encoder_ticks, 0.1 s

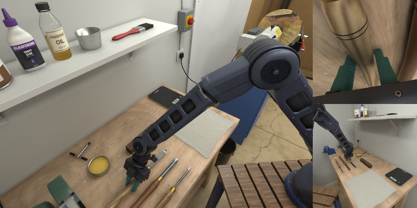R joints -68 39 13 101 36 28 -87, 210 710 897, -35 35 -87, -71 -71 0, 33. Camera -144 589 1682, 75 -2 -66, -6 -100 -4
1270,2495,2200,3201,2453,2369,1054,33

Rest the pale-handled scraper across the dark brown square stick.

1279,2482,2202,3211,2452,2376,1051,0
